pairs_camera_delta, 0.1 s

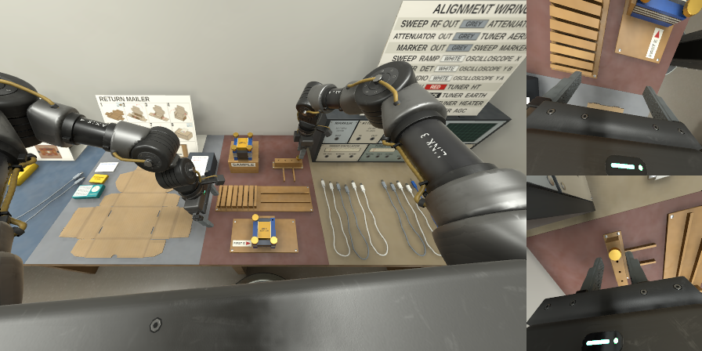R 172 -106 804, -1 58 81, 0 81 -58, 40. L -178 114 614, 21 57 79, 0 81 -59, 110. Base. Head -4 54. Camera 687, 0 -59 -81

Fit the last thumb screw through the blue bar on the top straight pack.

R: position x=-2 y=+8 z=+10 | L: position x=+0 y=+0 z=+0 | base forward=+0 left=+0 turn_left=+0.0
